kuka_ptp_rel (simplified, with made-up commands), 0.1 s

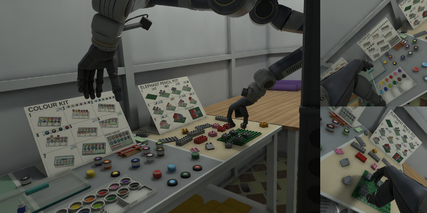R joints -13 -61 -7 120 -45 -35 64, 185 -205 83, 0 0 -100, 95 -30 0, 39, tips 15 19 124, 24 73 126, 6 74 125, -10 40 63, -21 39 58. L joints -2 102 101 113 -68 -98 -128, 362 400 331, 0 0 -100, -95 30 0, 96, tips 15 12 123, 21 -106 124, 4 -106 125, -13 -107 122, -28 -104 102. Torso joints 732. Base. Camera -95 856 422, 53 -82 -21, -85 -52 -9

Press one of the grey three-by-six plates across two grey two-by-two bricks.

R: GRIP(39.1)
R: SET_ring({ring_x 0.1, ring_y 0.3, ring_z 2.1})
R: SET_little({little_x -0.4, little_y 0.1, little_z 0.9})
